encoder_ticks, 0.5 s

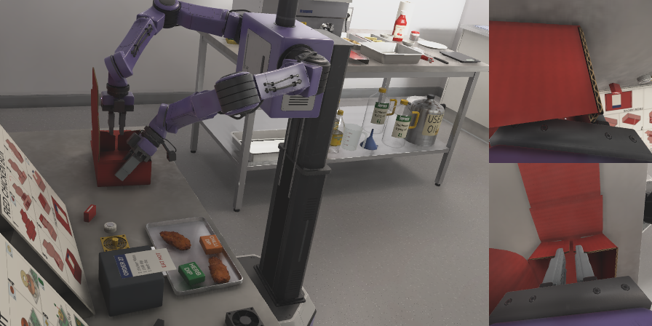R joints 99 22 63 84 -57 -79 -9, 537 -77 917, 2 1 -100, -100 1 -2, 21. L joints 92 32 57 108 -123 -82 115, 555 145 882, 67 17 -72, 3 97 25, 36. Torso joints 801. Base. Camera 754 1462 1603, -36 -82 -44, -93 34 13
3171,2295,2767,3004,1401,1151,1948,21,3091,2416,2697,3273,647,1116,3361,36,801,0,0,2048

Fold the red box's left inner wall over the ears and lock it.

3153,2286,2764,2982,1403,1152,1935,25,3077,2405,2688,3246,634,1125,3361,29,799,0,0,2048
